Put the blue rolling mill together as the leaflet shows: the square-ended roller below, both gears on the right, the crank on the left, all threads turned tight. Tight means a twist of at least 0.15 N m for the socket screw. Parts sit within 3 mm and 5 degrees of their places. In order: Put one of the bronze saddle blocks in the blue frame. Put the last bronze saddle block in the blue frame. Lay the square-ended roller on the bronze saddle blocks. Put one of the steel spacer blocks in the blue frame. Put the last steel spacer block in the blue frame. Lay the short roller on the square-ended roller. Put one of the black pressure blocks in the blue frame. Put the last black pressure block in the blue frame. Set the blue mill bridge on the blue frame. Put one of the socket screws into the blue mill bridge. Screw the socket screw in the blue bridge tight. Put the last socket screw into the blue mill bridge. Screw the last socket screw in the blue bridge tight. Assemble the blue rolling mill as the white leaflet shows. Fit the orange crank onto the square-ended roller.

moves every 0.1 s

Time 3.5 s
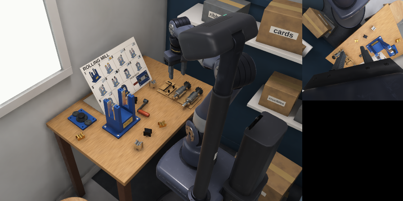C543 R520691496501600501410501456049e555626420

R452518484499515501500
R453525491500515501500
R453531495500516501500
R454533498499515501500
R456534500499515501500
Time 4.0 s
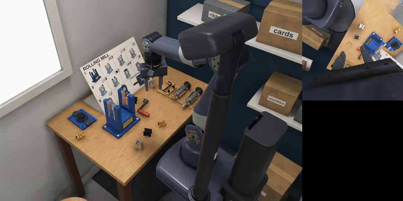C543 R495706492501600500401501483049e554623435

R456534501500515501500
R455534500500515501500
R455534500500515501500
R456534500500514501500
R456534500500514501500
